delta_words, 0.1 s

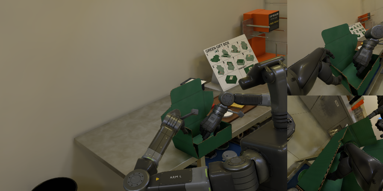R 195 899 1484, -19 96 20, -73 0 -68, 57, tips 11 -2 124, 12 95 125, 6 44 72, -10 41 64, -22 40 59. L 72 748 1394, 32 82 48, 20 43 -88, 46, tips 14 -6 122, 15 -89 123, 6 -44 74, -10 -40 66, -21 -39 60. Base. Camera 914, -6 38 92, 99 14 0

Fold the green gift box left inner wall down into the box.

R right 2 down 11 tipnear 1 tipright 1 open 1t504500500i503500501m500500500r500500499l500500500 L right 20 down 4 away 19 tipnear 2 ccw 1 tipright 2t503500502i500500501m500501500r500501500l501500500 B500500500
